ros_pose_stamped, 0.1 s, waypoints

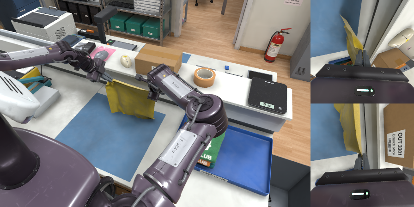R 692 -6 259, 51 29 -81, 85 0 53, 2. L 686 250 268, 46 -38 -80, 88 10 46, 2. Base. Camera -15 -320 975, 64 28 -72, 40 -92 -1
right_pose: {position: {x: 0.6920, y: -0.0059, z: 0.2589}, orientation: {x: 0.642, y: 0.702, z: 0.292, w: 0.096}}
right_gripper: {position: 0.0020}
left_pose: {position: {x: 0.6859, y: 0.2496, z: 0.2683}, orientation: {x: 0.669, y: 0.673, z: 0.030, w: 0.315}}
left_gripper: {position: 0.0019}
base: {forward: 0.0000, left: 0.0000, turn_left: 0.000}

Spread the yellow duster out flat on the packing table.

right_pose: {position: {x: 0.6574, y: -0.0033, z: 0.2443}, orientation: {x: 0.642, y: 0.698, z: 0.298, w: 0.107}}
right_gripper: {position: 0.0000}
left_pose: {position: {x: 0.6512, y: 0.2520, z: 0.2531}, orientation: {x: 0.668, y: 0.675, z: 0.029, w: 0.313}}
left_gripper: {position: 0.0045}
base: {forward: 0.0000, left: -0.0004, turn_left: 0.000}
